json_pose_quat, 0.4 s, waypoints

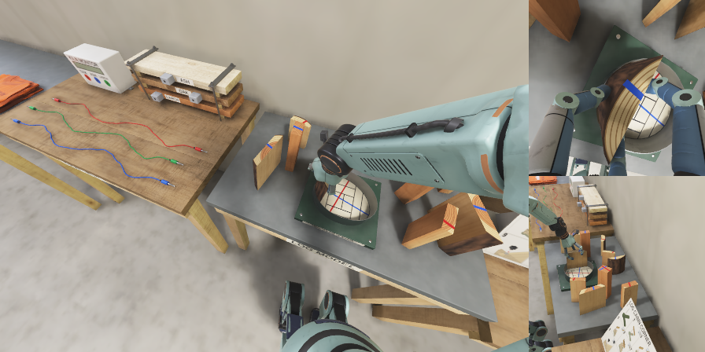R 418 111 920, 41 -8 -91, -19 -98 0, 48, tips 0 -17 148, 33 22 147, -33 22 147. Base. Camera 47 226 1417, 54 12 -83, 22 -97 0
{"arm": {"position": [0.418, 0.111, 0.920], "rotation": [0.022, 0.972, -0.095, 0.215], "gripper": 0.048, "thumb": [0.000, -0.017, 0.148], "index": [0.033, 0.022, 0.147], "middle": [-0.033, 0.022, 0.147]}, "base": [0.000, 0.000, 0.000]}

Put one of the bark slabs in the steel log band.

{"arm": {"position": [0.418, 0.110, 0.919], "rotation": [0.021, 0.972, -0.095, 0.214], "gripper": 0.066, "thumb": [0.000, -0.027, 0.146], "index": [0.045, 0.028, 0.147], "middle": [-0.045, 0.029, 0.147]}, "base": [0.000, -0.001, -0.001]}
